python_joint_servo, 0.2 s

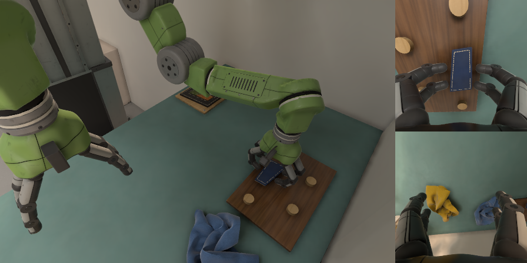R joints -15 -50 93 75 106 164 31, 370 -117 225, 0 0 -100, 0 100 0, 126, tips 18 -74 147, 18 74 147, -18 74 147, -18 -74 147. L joints 12 10 12 77 137 123 128, 504 290 23, 0 0 -100, -100 -5 0, 47, tips 19 32 130, 18 -31 130, -18 -32 130, -18 32 131. Torso joints 805. Base. Camera 639 -101 546, -53 47 -71, 66 75 0
right.servo_j([-0.270, -0.870, 1.627, 1.303, 1.846, 2.861, 0.545])
right.gripper.move(0.126)
right.move_thumb(0.018, -0.074, 0.147)
right.move_index(0.018, 0.074, 0.147)
right.move_middle(-0.018, 0.074, 0.147)
right.move_ring(-0.018, -0.074, 0.147)
left.servo_j([0.213, 0.178, 0.206, 1.342, 2.398, 2.141, 2.236])
left.gripper.move(0.047)
left.move_thumb(0.019, 0.032, 0.130)
left.move_index(0.018, -0.031, 0.130)
left.move_middle(-0.018, -0.032, 0.130)
left.move_ring(-0.018, 0.032, 0.131)
torso.move(0.805)
base.move(0.000, 0.000, 0.000)

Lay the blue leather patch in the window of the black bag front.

left.servo_j([0.214, 0.179, 0.201, 1.339, 2.405, 2.129, 2.242])
left.move_thumb(0.019, 0.031, 0.130)
left.move_middle(-0.018, -0.031, 0.130)
